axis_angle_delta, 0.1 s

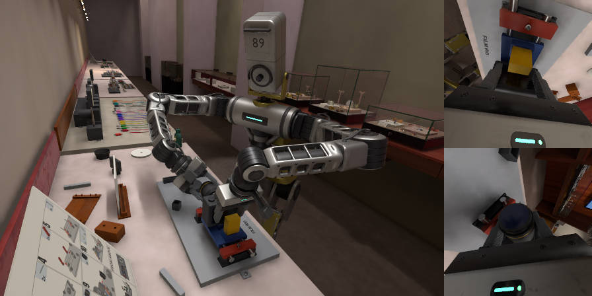R 408 45 918, -35 71 -62, -64 30 71, 57. L 468 161 933, -16 -34 -93, 91 -42 0, 64. Base. Camera 920 461 1354, -74 -56 -38, -62 78 7

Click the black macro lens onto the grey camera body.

right position: 0.2 0.3 0.1; rotation: 0.99 0.13 0.02 0.1; gripper: 4.7
left position: -0.1 -0.1 0.0
base: 0.0 0.0 0.0
